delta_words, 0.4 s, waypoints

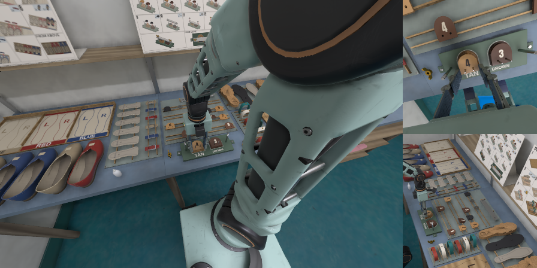R -15 503 350, 0 100 0, 97 0 25, 51. Base. Camera 552, 0 77 64, 100 0 0

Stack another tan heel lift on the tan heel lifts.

R down 2 tipaway 0 open 10
